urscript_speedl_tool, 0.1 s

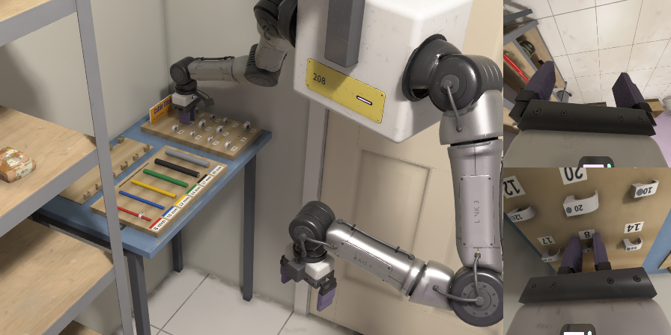R -194 1069 1828, 0 100 0, -47 0 -88, 21. L 132 971 960, 0 100 0, 66 0 -75, 94. Base. Camera 1903, 1 57 82, 100 -2 0

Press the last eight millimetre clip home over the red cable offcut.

speedl(in_tool([0.000, 0.000, 0.000, 0.00, 0.00, 0.00]), a=5) # right
rq_move(255) # right
speedl(in_tool([0.000, 0.000, 0.000, 0.00, 0.00, 0.00]), a=5) # left
rq_move(0) # left
set_base([0.000, 0.000, 0.00])
